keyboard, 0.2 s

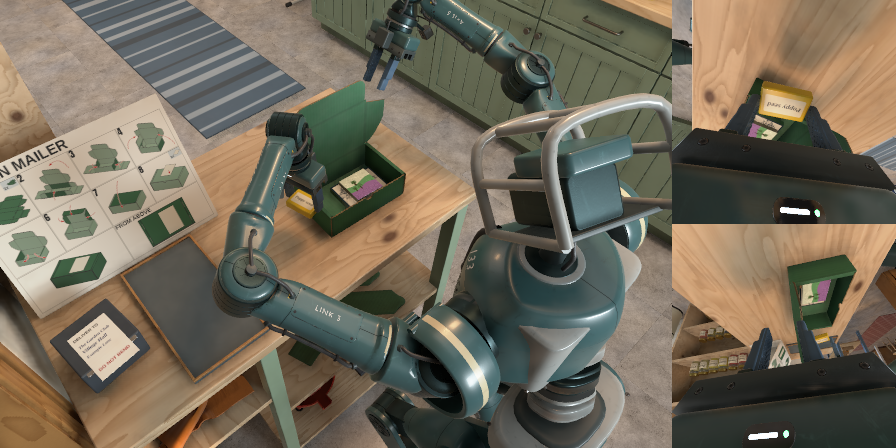R 78 696 995, -38 87 -33, 65 0 -76, 36. L -82 796 724, 7 99 12, -82 -1 57, 65. Base. Camera 1761, -1 77 63, 100 2 0

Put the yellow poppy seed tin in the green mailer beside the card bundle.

L> d38 f1 w38 e12 x5
